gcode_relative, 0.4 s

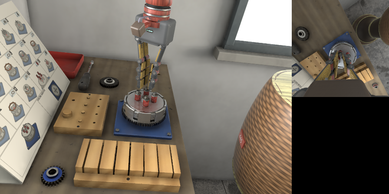R 507 -8 943, 0 1 -100, -96 29 0, 16. Base. Camera 432 551 1256, 11 -83 -55, -97 -20 12

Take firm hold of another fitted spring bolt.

G91 G1 X12.4 Y18.0 Z0.1 A-0.1 B0.1 C24.8 S15.5
